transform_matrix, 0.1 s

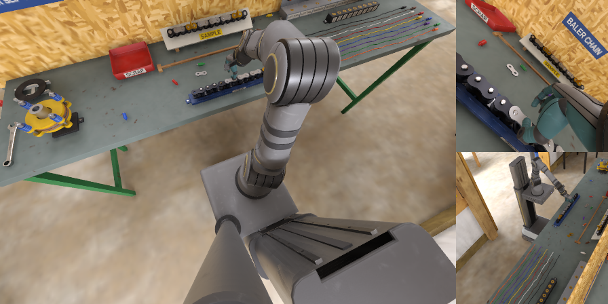R 507 -84 74, -2 7 -100, 100 -1 -2, 15, tips 15 19 90, 14 58 91, 6 37 55. Base. Camera -9 137 577, 34 -14 -93, -37 -93 0
matrix: 0.008 1.000 -0.015 0.507 0.998 -0.007 0.066 -0.084 0.066 -0.016 -0.998 0.074; gripper: 0.015; thumb: 0.015 0.019 0.090; index: 0.014 0.058 0.091; middle: 0.006 0.037 0.055
base: 0.000 0.000 0.000

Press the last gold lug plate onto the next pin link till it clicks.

matrix: 0.007 1.000 -0.002 0.507 1.000 -0.007 0.004 -0.083 0.004 -0.002 -1.000 0.102; gripper: 0.016; thumb: 0.014 0.019 0.090; index: 0.014 0.059 0.091; middle: 0.006 0.037 0.060
